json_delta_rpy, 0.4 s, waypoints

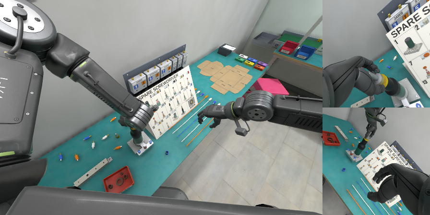R 402 -168 257, 0 0 -100, 50 87 0, 31, tips 13 18 105, 20 61 105, 5 61 105, -8 34 56, -18 33 50. L 398 156 221, 4 -2 -100, -56 -83 0, 32, tips 12 -17 105, 20 -62 105, 6 -62 105, -8 -34 55, -18 -32 50. Base. Head 4 52. Camera 129 5 702, 61 5 -79, 8 -100 0

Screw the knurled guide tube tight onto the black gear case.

{"right": {"position": {"x": 0.1, "y": 0.0, "z": 0.1}, "rotation": {"roll": -0.2, "pitch": -0.1, "yaw": 0.2}, "thumb": {"thumb_x": 0.1, "thumb_y": -0.1, "thumb_z": 0.0}, "index": {"index_x": 0.0, "index_y": 0.1, "index_z": 0.0}, "middle": {"middle_x": 0.0, "middle_y": 0.3, "middle_z": -0.1}, "ring": {"ring_x": -0.1, "ring_y": -0.4, "ring_z": 0.1}, "little": {"little_x": 0.7, "little_y": 0.0, "little_z": -0.7}}, "left": {"rotation": {"roll": 0.1, "pitch": 0.0, "yaw": -10.4}, "grip": 0.23, "thumb": {"thumb_x": 0.1, "thumb_y": -7.0, "thumb_z": 0.0}, "index": {"index_x": 0.0, "index_y": 7.1, "index_z": 0.0}, "middle": {"middle_x": 0.0, "middle_y": 7.1, "middle_z": 0.0}, "ring": {"ring_x": 0.0, "ring_y": 0.0, "ring_z": 0.2}, "little": {"little_x": 0.3, "little_y": 0.0, "little_z": 0.0}}, "base": {"forward": 0.0, "left": 0.1, "turn_left": 0.0}}
